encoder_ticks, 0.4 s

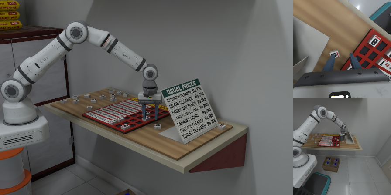R joints 29 45 82 0 53 99, 610 -304 937, 0 0 -100, -79 61 0, 47. Torso joints 527. Base. Camera -110 -1522 1501, 47 82 -31, 86 -50 -1
2377,2561,2978,2046,2656,3169,47,527,0,0,2048

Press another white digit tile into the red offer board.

2372,2628,2890,2048,2670,3063,47,527,0,0,2048
